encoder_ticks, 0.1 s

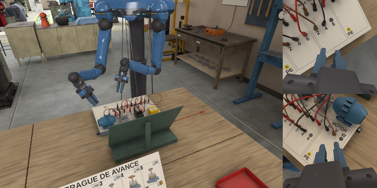R joints 9 23 86 38 -105 -76, 580 -157 155, 9 59 -80, 98 -18 -3, 20. L joints -47 -3 123 -12 -96 37, 389 -44 150, 43 -15 -89, -12 -99 10, 21. Torso joints 781. Base. Camera 1542 363 846, -84 -17 -51, -19 98 -2
2146,2308,3029,2486,850,1185,20,1519,2014,3450,1910,957,2469,21,781,0,0,2048

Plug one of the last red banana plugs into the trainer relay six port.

2131,2352,3039,2496,825,1233,20,1604,2001,3535,1957,906,2280,21,781,0,0,2048
